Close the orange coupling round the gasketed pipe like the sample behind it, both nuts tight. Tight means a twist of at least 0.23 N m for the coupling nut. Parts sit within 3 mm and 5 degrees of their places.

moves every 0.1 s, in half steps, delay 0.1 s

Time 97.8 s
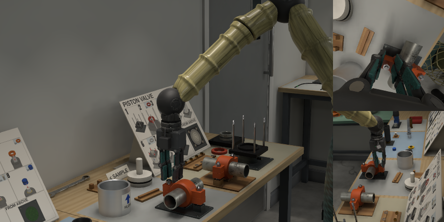C514 R503647649500600500591500459027e596521684

R482502500500390500500
R483498492500390502500
R485498490500390502500
R487502490500390500500
R488502485500390500500
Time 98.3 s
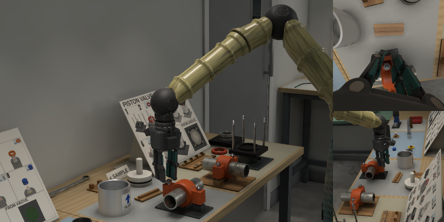C514 R499647649500600500581500559027e594536699

R492500481500390502500
R498498480500390502500
R502500482500390500500
R504500481500390500500
R508502481500390500500
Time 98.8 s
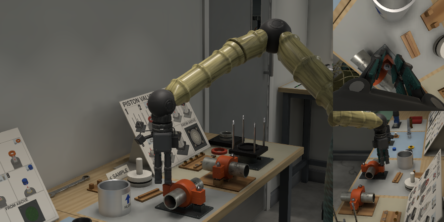C514 R497647644500600500488500599027e591547706

R512500484500394500500
R511500489498416500500
R507502495498442500473
R504502498500470500500
hold
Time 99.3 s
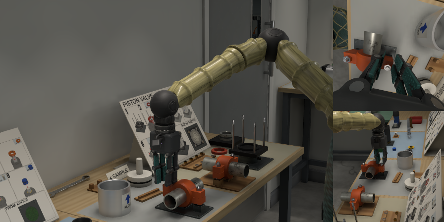C514 R499647641500600500417500556024e591555711

hold
R501500496500510500500
R496500500500548500500
R493500505500590500500
R491500509500610500500
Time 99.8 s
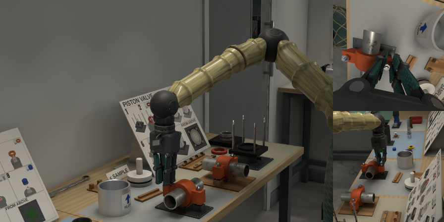C514 R498647642500600500424500565016e591554710

R493500511498614500500
R498500512500614500500
R500500514500612498500
R504500514500612498500
R508500513500614500500
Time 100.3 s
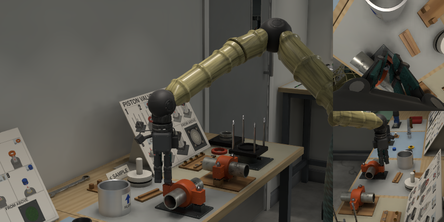C514 R497648646500600500517500599016e592545704

R510500513500614500500
R513500510500614498500
R515500508500612498500
R517500504500610498500
R518500502500610498500
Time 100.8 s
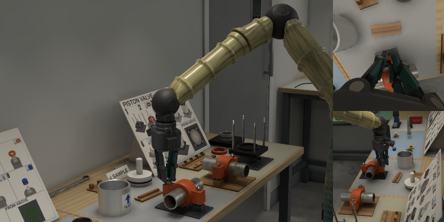C514 R500648649499600500594501533016e595532696

R518498498500606498500
R514498496500584496500
R510498497500558496510
R506498497500530498500
hold
